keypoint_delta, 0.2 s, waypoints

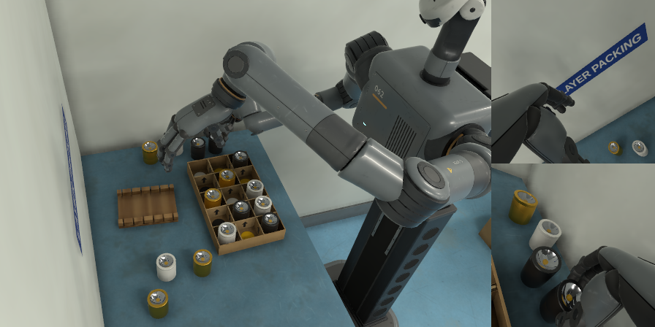R -2 1120 1214, 0 100 1, -80 -1 60, 46, tips 17 14 124, 26 77 125, 6 76 125, -13 40 64. L -46 652 666, 0 100 0, 92 0 40, 96, tips 17 13 122, 29 -106 123, 6 -107 125, -18 -107 121. Base. Camera 1186, 7 71 70, 100 -9 0

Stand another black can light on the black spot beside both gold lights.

R499434495489499509513500491t501521496i499489498m500488497r500500496 L500499500 B500500500
